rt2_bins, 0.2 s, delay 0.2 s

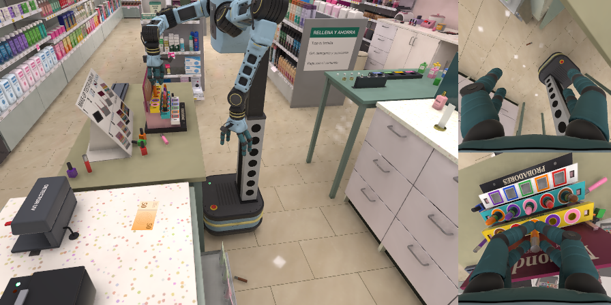R 403 53 1112, 0 0 -100, 26 97 0, 0, tips 18 -6 130, 19 7 130, -19 16 131, -19 -14 131. L 85 478 985, 0 0 -100, 64 -77 0, 100, tips 18 58 131, 19 -58 131, -19 -57 131, -19 58 131. Base. Camera 286 1383 1610, -15 -80 -58, -99 17 3

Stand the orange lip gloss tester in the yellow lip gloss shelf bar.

0 128 128 125 128 128 128 255 128 128 128 128 128 128 128 128 128 128 128 128 128 128 128 128 128 128 27 128 128 128 128 128 128 128 128 128 128 128 128 128 128 128
